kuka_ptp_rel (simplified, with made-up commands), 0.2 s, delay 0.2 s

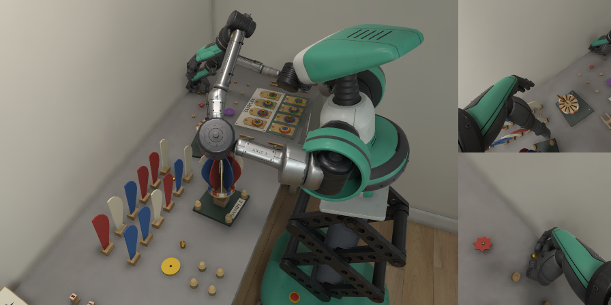R joints 72 30 -27 40 53 -61 -25, 729 -376 0, -1 1 -100, 97 24 0, 10, tips 18 29 107, 18 65 108, 6 43 74, -10 40 66, -22 39 59. L joints 109 14 -56 97 60 -116 67, 500 -16 343, 0 0 -100, -100 0 0, 96, tips 15 12 123, 21 -106 124, 4 -106 125, -13 -107 122, -28 -104 102. Torso joints 173. Base. Camera 60 935 975, 27 -69 -68, -93 -37 0

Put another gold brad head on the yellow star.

R: PTP_REL {A1 -0.21, A2 0.05, A3 0.04, A4 0.14, A5 0.02, A6 0.07, A7 0.01}
R: GRIP(1.0)
R: SET_index({index_x 1.0, index_y -2.5, index_z 0.1})
L: PTP_REL {A1 0.00, A2 -0.02, A3 -0.02, A4 -0.07, A5 -0.02, A6 0.04, A7 -0.04}
